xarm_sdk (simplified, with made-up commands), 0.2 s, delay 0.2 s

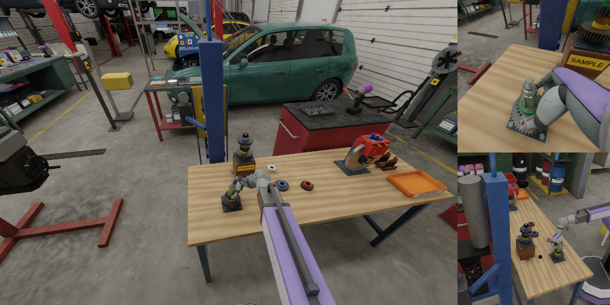R 636 240 99, -29 49 -82, 95 28 -16, 40, tips 15 7 122, 15 88 122, 6 36 87, -9 32 78, -18 32 70. Camera 41 182 861, 77 10 -63, 12 -99 0
arm.set_servo_cartesian([635.7, 239.6, 98.7, -168.8, -33.2, 100.2])
arm.set_gripper_position(362)
arm.move_thumb(15.2, 7.3, 121.9)
arm.move_index(15.2, 87.8, 122.4)
arm.move_middle(6.4, 36.0, 86.9)
arm.move_ring(-8.7, 31.6, 78.4)
arm.move_little(-17.8, 32.5, 69.8)

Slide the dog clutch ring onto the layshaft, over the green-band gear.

arm.set_servo_cartesian([657.4, 193.6, 114.7, -169.1, -33.4, 98.8])
arm.set_gripper_position(370)
arm.move_thumb(15.5, 6.6, 121.6)
arm.move_index(15.2, 89.2, 122.1)
arm.move_middle(6.4, 36.0, 87.0)
arm.move_ring(-8.8, 31.4, 77.8)
arm.move_little(-17.7, 32.8, 70.8)
